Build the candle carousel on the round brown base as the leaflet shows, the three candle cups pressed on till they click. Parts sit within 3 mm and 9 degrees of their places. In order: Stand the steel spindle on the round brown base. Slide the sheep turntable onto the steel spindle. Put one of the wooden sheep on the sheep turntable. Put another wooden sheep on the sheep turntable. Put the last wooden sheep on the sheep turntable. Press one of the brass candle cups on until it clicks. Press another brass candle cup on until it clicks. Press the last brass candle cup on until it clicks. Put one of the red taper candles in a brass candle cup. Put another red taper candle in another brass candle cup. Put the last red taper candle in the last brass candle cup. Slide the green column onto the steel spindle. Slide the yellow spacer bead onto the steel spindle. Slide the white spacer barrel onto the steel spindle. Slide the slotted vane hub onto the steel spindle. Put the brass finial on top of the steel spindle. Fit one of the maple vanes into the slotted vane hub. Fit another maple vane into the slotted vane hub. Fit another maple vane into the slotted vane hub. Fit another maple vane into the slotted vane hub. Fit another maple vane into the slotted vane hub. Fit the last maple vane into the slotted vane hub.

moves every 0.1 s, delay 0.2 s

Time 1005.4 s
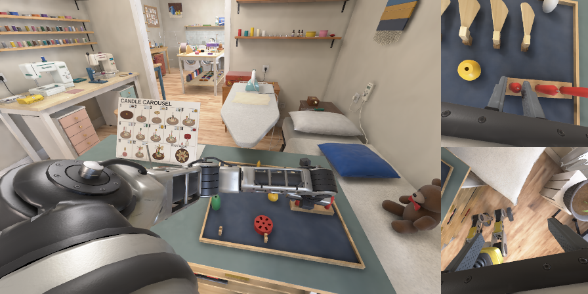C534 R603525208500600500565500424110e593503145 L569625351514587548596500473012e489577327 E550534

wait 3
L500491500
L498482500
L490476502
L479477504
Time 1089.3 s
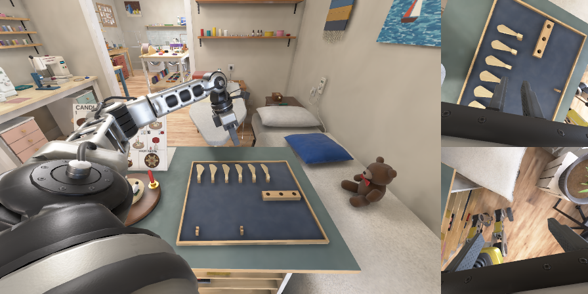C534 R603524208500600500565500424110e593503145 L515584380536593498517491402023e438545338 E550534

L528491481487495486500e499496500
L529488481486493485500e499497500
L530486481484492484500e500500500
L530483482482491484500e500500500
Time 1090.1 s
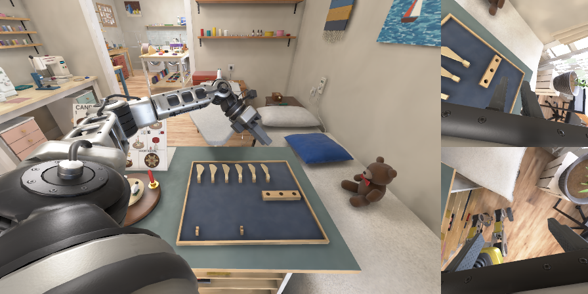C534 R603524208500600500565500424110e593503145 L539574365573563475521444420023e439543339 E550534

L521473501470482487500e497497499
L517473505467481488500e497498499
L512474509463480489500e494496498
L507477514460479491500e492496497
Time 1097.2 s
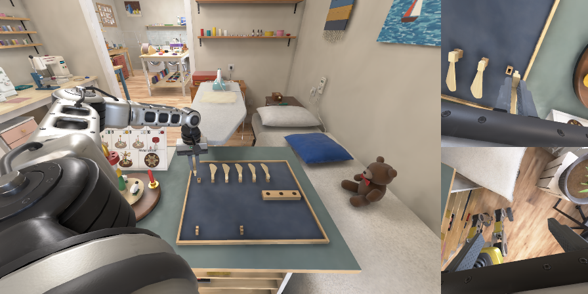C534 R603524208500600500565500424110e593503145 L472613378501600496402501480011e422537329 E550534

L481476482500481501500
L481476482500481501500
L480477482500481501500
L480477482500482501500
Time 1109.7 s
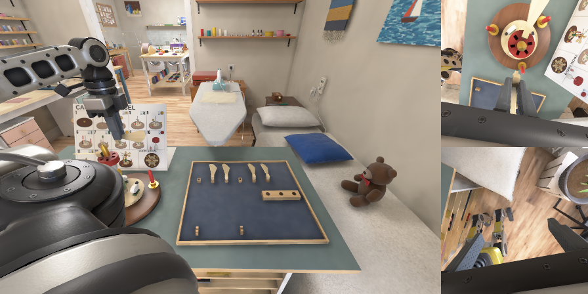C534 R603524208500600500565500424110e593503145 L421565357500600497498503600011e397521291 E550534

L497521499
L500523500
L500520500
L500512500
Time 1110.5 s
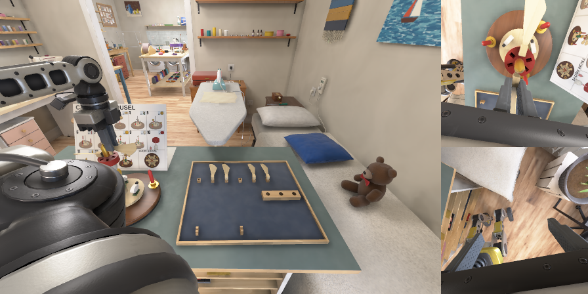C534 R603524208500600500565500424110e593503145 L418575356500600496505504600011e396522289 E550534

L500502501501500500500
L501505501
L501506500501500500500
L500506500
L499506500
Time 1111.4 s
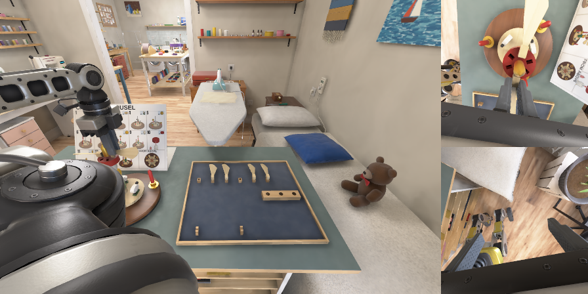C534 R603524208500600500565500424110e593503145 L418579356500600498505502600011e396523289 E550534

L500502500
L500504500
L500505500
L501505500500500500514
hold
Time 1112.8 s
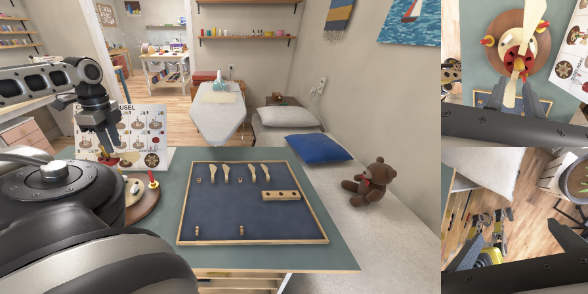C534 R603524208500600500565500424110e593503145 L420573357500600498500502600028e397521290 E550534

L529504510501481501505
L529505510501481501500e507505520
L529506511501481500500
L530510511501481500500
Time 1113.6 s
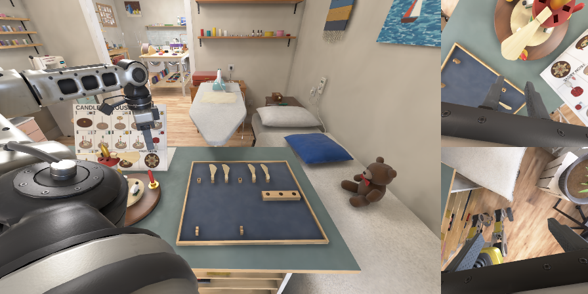C534 R603525208500600500565500424110e593503145 L445580366498600498447500585036e404524309 E550534

L529528510500482500500
L529529510500482500500
L529529510500481500500
L529529510500481500500
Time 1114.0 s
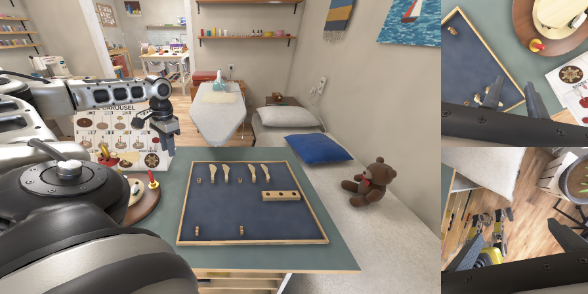C534 R603525208500600500565500424110e593503145 L456590370498600498428500569036e409527316 E550534

L529529510499481500500
L529528511499481500500
L529527511500481500500
L530526510500481500500
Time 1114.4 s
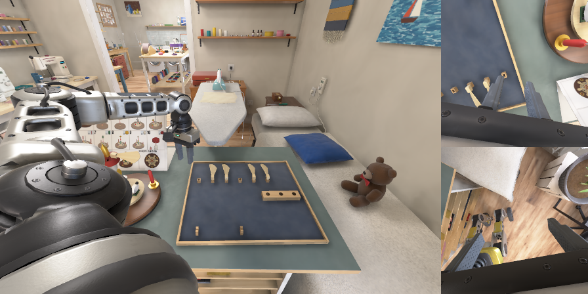C534 R603525208500600500565500424110e593503145 L470604376499600495410501543036e421535328 E550534

L530526510500482500500
L530526510500482500500
L528525510500482500500
L524521509500484500500
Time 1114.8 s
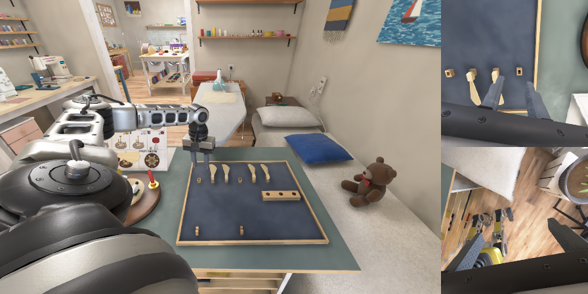C534 R603525208500600500565500424110e593503145 L483616380500600495401501516036e432543335 E550534

L519517507500488500500
L511509504500493500500
hold
hold
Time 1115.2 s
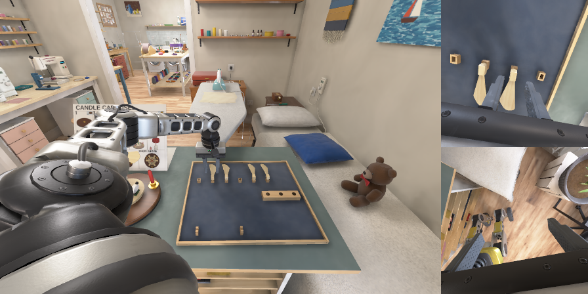C534 R603525208500600500565500424110e593503145 L491623383500600494400500498036e441549338 E550534

hold
L500507500500500498488
L500513500
L499514500
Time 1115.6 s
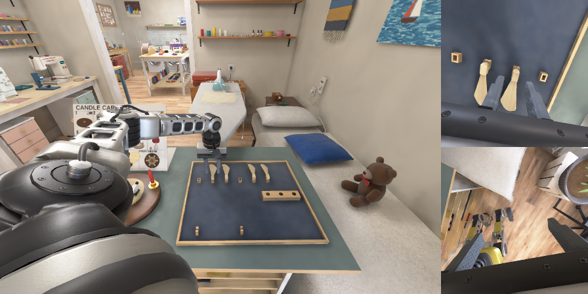C534 R603525208500600500565500424110e593503145 L491624383502600494400501497036e440549338 E550534

L500510499501500499500
L500505500
L500502500500500500500
L500500500
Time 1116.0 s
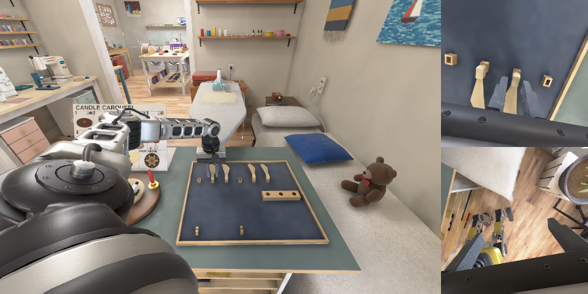C534 R603525208500600500565500424110e593503145 L491628383503600495400503497024e441550338 E550534

L500500500500500500476
hold
L500500500
hold
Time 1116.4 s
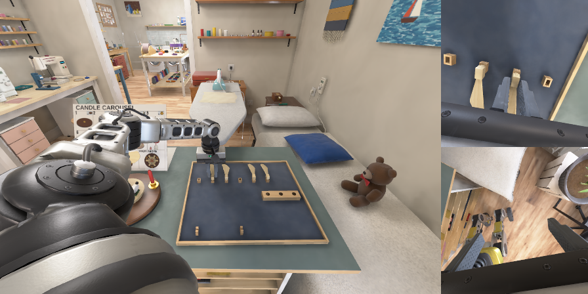C534 R603525208500600500565500424110e593503145 L491628383503600495400503497011e441550338 E550534

hold
hold
L500490500
L498480499
L489471498500499500500
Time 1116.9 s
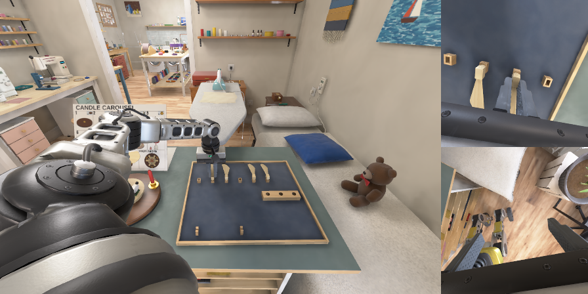C534 R603525208500600500565500424110e593503145 L491627383503600495400502497011e440550338 E550534

L477469495500497501500
L466468493500494501500
L459468490500493501500
L456468490500493501500
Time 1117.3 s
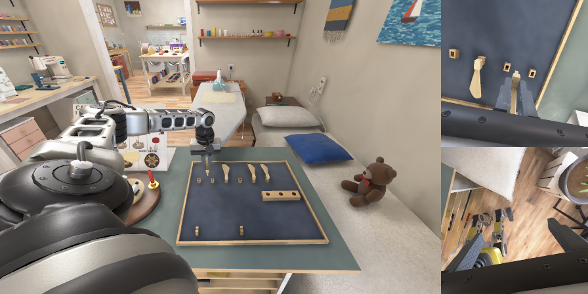C534 R603525208500600500565500424110e593503145 L482614381502600496400502493011e431543335 E550534

L457468490500494501500
L458467490500494501500e470479476
L458466491500494501500e472482473
L457466491500493501500e475484473
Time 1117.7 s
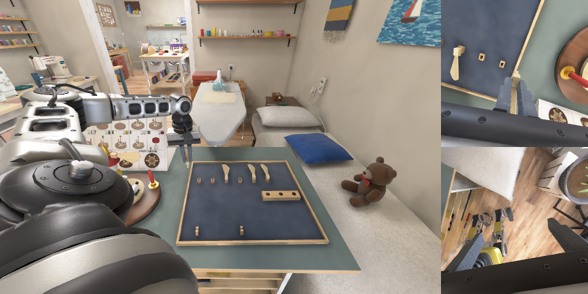C534 R603525208500600500565500424110e593503145 L464600377501600497401501483011e416532325 E550534

L458466491501493501500e477486472
L459466491501494500500e480486472
L458467490500494500500
L457467490500493500500
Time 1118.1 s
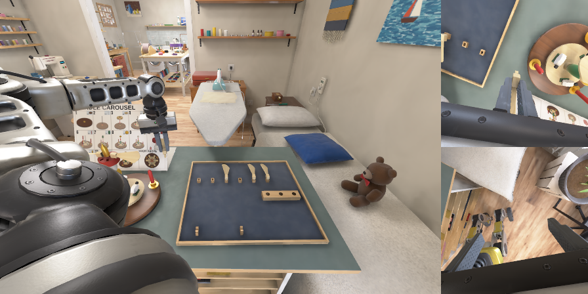C534 R603524208500600500565500424110e593503145 L446585372501600498404501473011e407525312 E550534

L457468491501493500500
L456470491501493500500
L455471490501493499500
L455472490501493499500
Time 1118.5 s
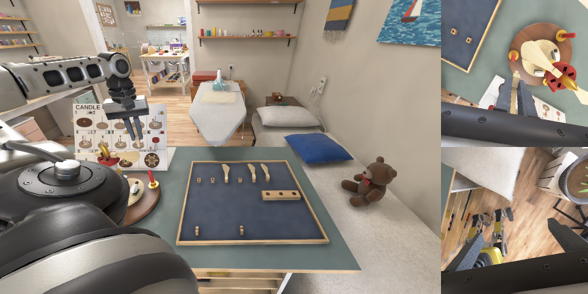C534 R603524208500600500565500424110e593503145 L427571368502600500407501464011e401520301 E550534

L457477491501493499500
L467494493501495500500
L480512496501497500500
L491521498
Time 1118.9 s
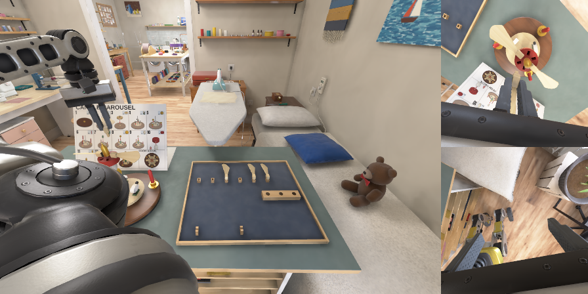C534 R603524208500600500565500424110e593503145 L409563364503600501411504455011e398518292 E550534

L497523499
L500522500
L501520501e498509500
L501513501
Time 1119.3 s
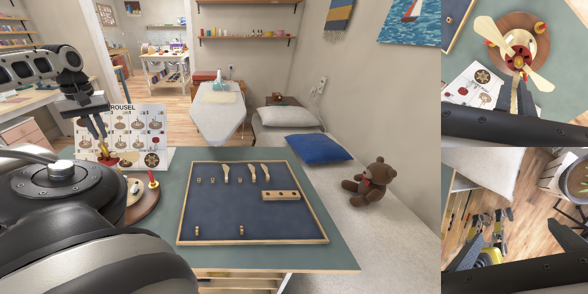C534 R603524208500600500565500424110e593503145 L407572363503600502411504454011e397520291 E550534

hold
hold
hold
hold
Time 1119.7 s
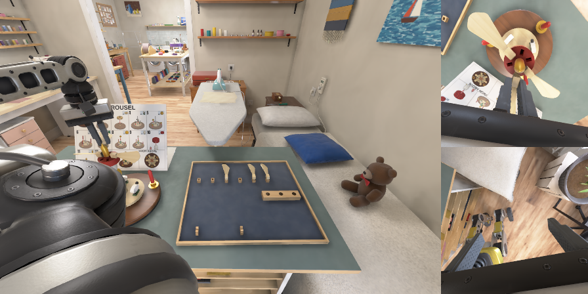C534 R603524208500600500565500424110e593503145 L407575363503600502411504454011e397522291 E550534

L500502500
L500503499
L500504500
L500505500
L500507500
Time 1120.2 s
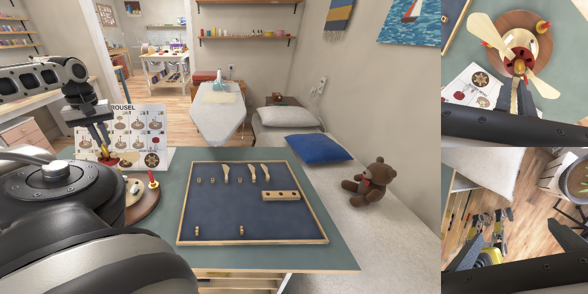C534 R603524208500600500565500424110e593503145 L407577363503600502411504454011e396522291 E550534

L500508500
hold
hold
L500500500
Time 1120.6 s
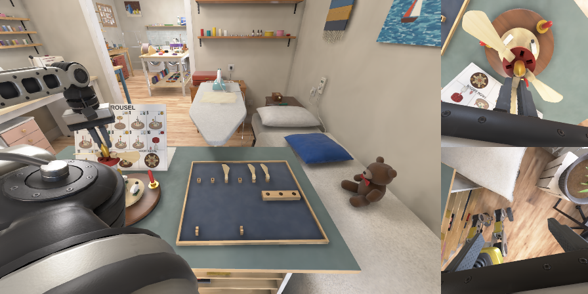C534 R603524208500600500565500424110e593503145 L407579363503600502411504454011e396523291 E550534

hold
L500501500499500500500
L500502500
L500504500
L500505499
L501505499500500500510
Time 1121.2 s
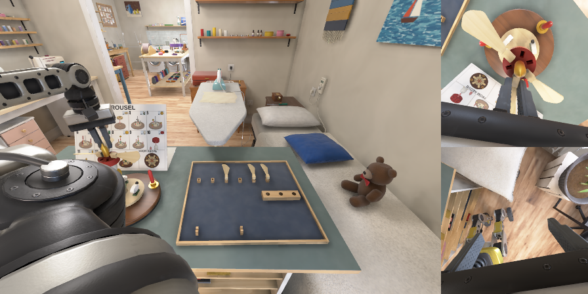C534 R603524208500600500565500424110e593503145 L407580363503600501411503454011e397523291 E550534

L500503500500500500506
hold
hold
hold
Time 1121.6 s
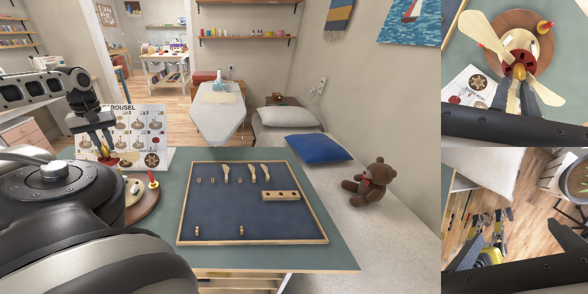C534 R603524208500600500565500424110e593503145 L407582363503600501411503454017e396523291 E550534

hold
L500485500
L501472501500500500513
L505471506500501501500
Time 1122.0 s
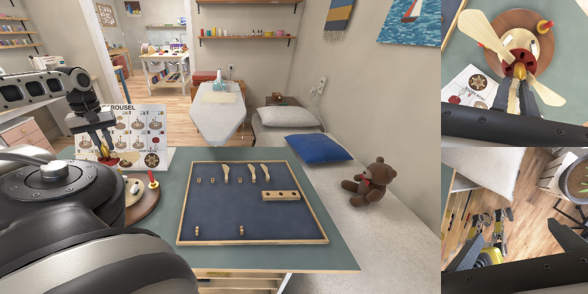C534 R603524208500600500565500424110e593503145 L407579363503600501411503454017e397522291 E550534

L512481512499502502514
L525501515498504502500
L537519514499505502500
L544527511499506501500
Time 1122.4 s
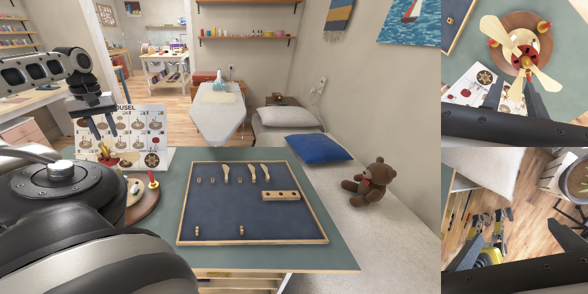C534 R603524208500600500565500424110e593503145 L413572367501600500410501457035e399521297 E550534

L546526508499506500500
L547525507499506499500
L547525507500506499500
L546525507500506500500
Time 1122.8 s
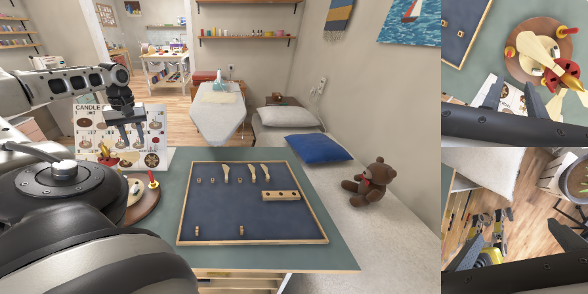C534 R603524208500600500565500424110e593503145 L432583372500600498406500465035e403524307 E550534

L546525506500506500500
L547525507500506499500
L547525507499506499500
L546525507499506500500
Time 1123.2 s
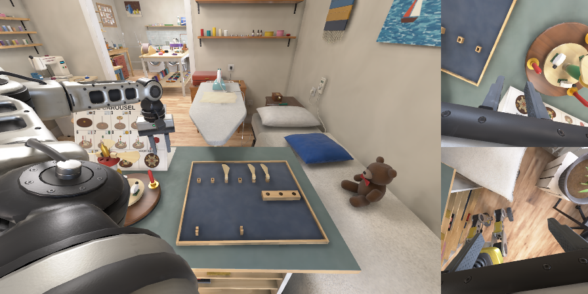C534 R603524208500600500565500424110e593503145 L452594375501600498404500474035e410528318 E550534

L546525507500506500500
L546525507500506499500
L547525507499506499500
L547524507499506499500
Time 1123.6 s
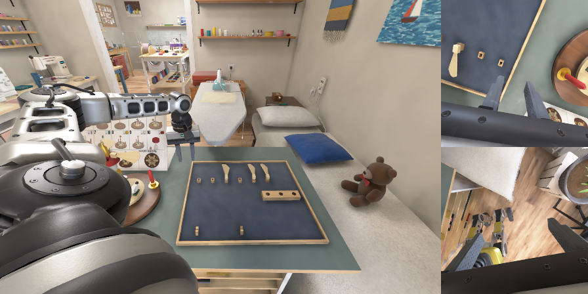C534 R603524208500600500565500424110e593503145 L472605378501600496402500482035e422536330 E550534

L546524507500506500500
L546525507500506500500e541517517
L545524507500506499500
L539520506500505499500
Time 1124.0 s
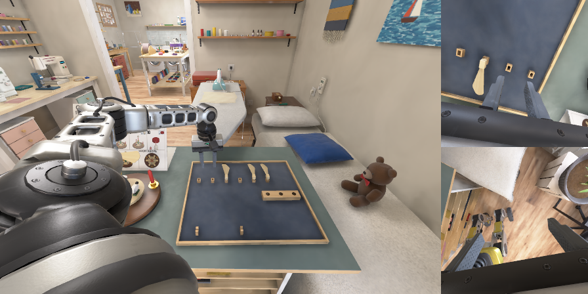C534 R603524208500600500565500424110e593503145 L492616381500600494400500491035e439545338 E550534

L529516504500504500500
L516509503
L506503501
hold
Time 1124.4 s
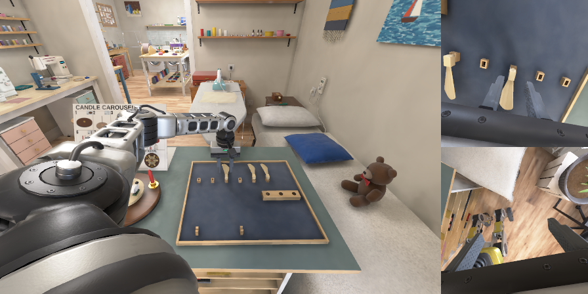C534 R603524208500600500565500424110e593503145 L505622383501600494400500497035e450550341 E550534

hold
L499507500500500499488
L500513500500500498500
L500513499
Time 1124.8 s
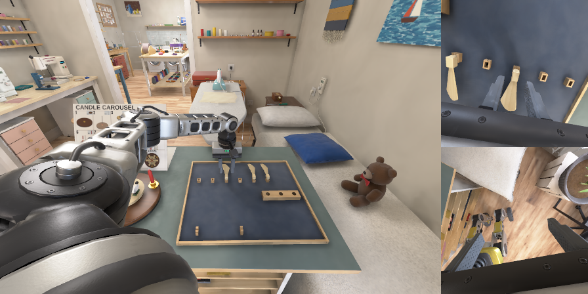C534 R603524208500600500565500424110e593503145 L505624384501600494400501497023e452551341 E550534

L500509500
L500506500
L500502500
hold
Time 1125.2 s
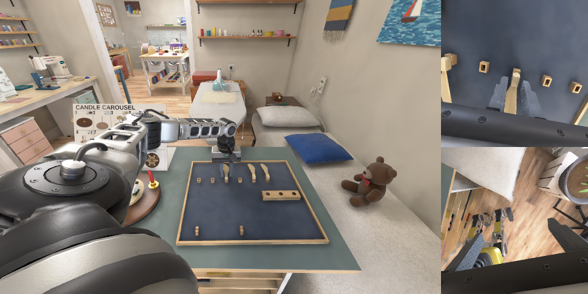C534 R603524208500600500565500424110e593503145 L506628383502600494400502497023e452552341 E550534

L500499500500500500476
hold
L500500500
hold
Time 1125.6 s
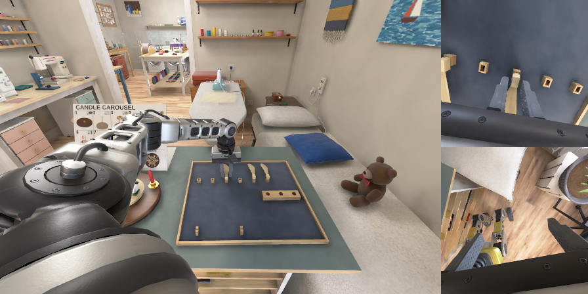C534 R603524208500600500565500424110e593503145 L506628383502600494400502497011e452552341 E550534

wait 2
L500490500
L499481500500501500500
L493475498500506500500
L487476495500511500500
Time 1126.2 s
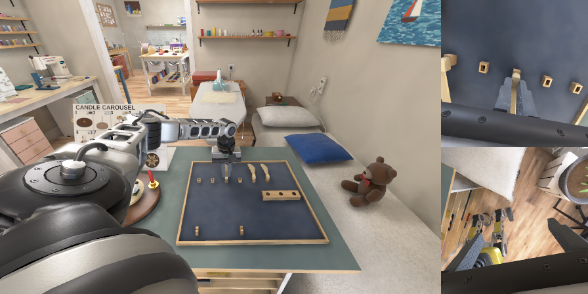C534 R603524208500600500565500424110e593503145 L505625383502600494400502497011e451551341 E550534

L482478494500515500500
L479481493500517501500
L477483492501518501500
L477483492501519501500
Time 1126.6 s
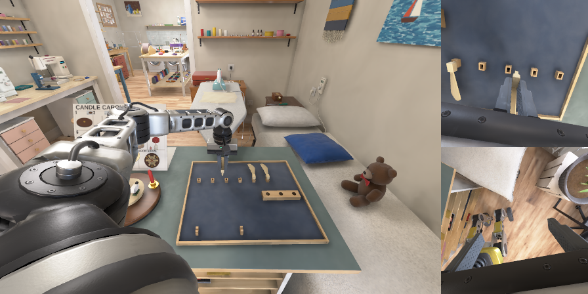C534 R603524208500600500565500424110e593503145 L499616381501600495401502515011e442546340 E550534

L477482492500519500500
L477482492500519500500
L477482493500519501500
L478482493500519501500
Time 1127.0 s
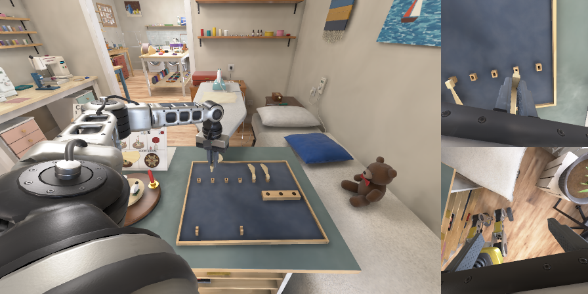C534 R603524208500600500565500424110e593503145 L491609378500600496408501539011e435542337 E550534

L478482492500518500500
L478481492500518500500
L478481492500519500500
L478481493500519500500
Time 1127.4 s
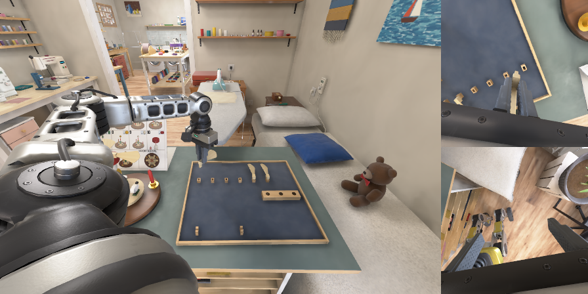C534 R603524208500600500565500424110e593503145 L480600374498600497424500565011e424537331 E550534

L477481493500518500500
L477480492500518500500
L478480492500519500500
L478481492500519500500
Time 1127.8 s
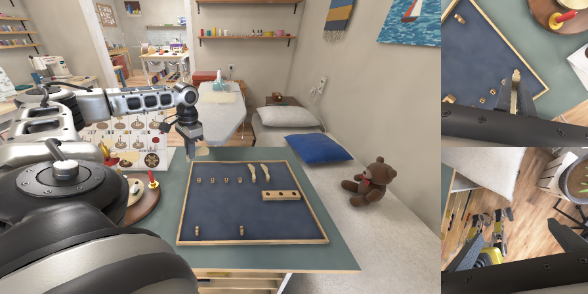C534 R603524208500600500565500424110e593503145 L470592371497600498446500584011e416532324 E550534

L478482493500519500500e485496484
L478482493500519500500
L478483492499519500500
L477483492499518500500
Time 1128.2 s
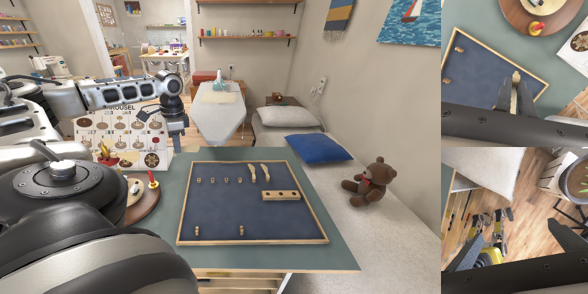C534 R603524208500600500565500424110e593503145 L461583368497600499472500596011e409529317 E550534

L477484492500518500500
L478484492500519500500
L478485493500519500500
L478485493500519500500
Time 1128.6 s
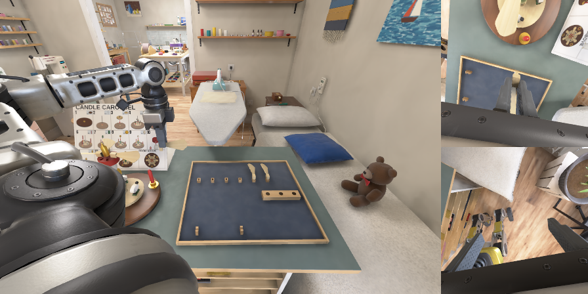C534 R603524208500600500565500424110e593503145 L451576364498600500499500600011e404527309 E550534

L478485492500519500500
L478486492500518500500e492501485
L477488492499518500500
L477490493499519500500e493494483
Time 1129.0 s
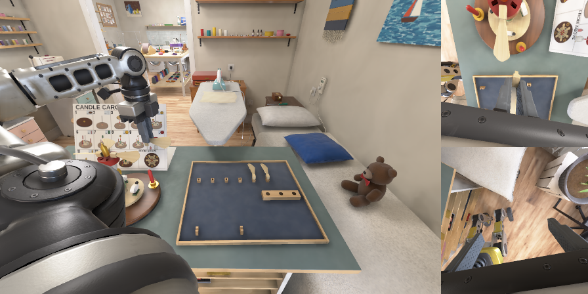C534 R603524208500600500565500424110e593503145 L442569360498600501527500596011e400526302 E550534

L478491493499519500500e494489482
L478492492499519500500e495492484
L477494492499519501500e495490482
L477495492499518501500e496488482
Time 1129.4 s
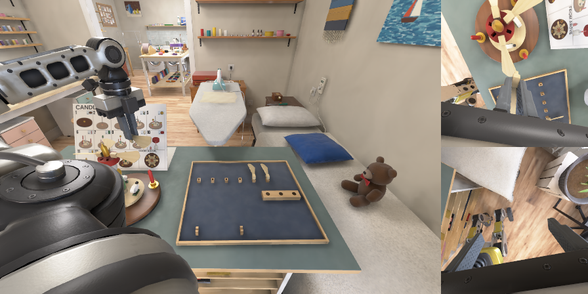C534 R603524208500600500565500424110e593503145 L432565357498600500553501585011e398523295 E550534

L478495492499518500500e496493483
L478495492499519500500
L478496492499519501500
L479497493499518501500
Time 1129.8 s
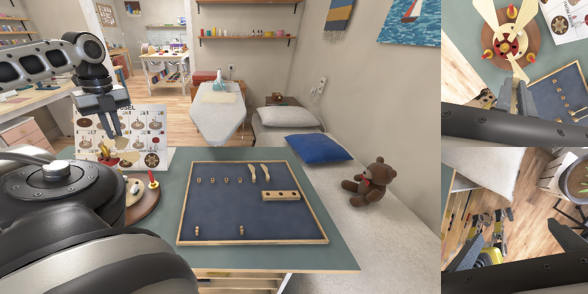C534 R603524208500600500565500424110e593503145 L422563353498600499574502567011e396521288 E550534

L483504494499514501500
L489513496500509500500
L495520498500505500500
L498522500
